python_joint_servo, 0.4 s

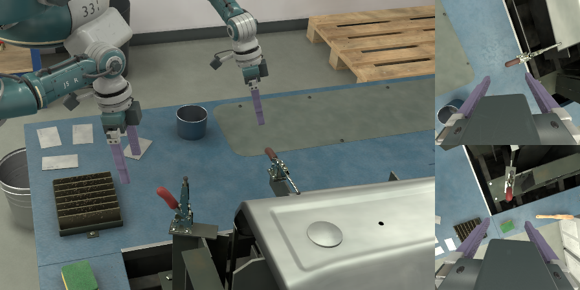R joints 72 49 -78 121 72 -88 49, 324 -152 1122, 16 6 -99, 36 -93 0, 80. L joints 54 59 -76 89 62 -57 64, 400 306 1008, 30 -1 -95, 47 -87 16, 80. Torso joints 762. Camera 904 -950 1909, -35 72 -60, 88 47 5
right.servo_j([1.262, 0.863, -1.363, 2.113, 1.255, -1.536, 0.851])
right.gripper.move(0.080)
left.servo_j([0.936, 1.035, -1.334, 1.550, 1.083, -0.986, 1.122])
left.gripper.move(0.080)
torso.move(0.762)

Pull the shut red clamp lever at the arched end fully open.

right.servo_j([1.266, 0.871, -1.357, 2.126, 1.270, -1.546, 0.855])
left.servo_j([0.937, 1.036, -1.334, 1.551, 1.081, -0.987, 1.123])
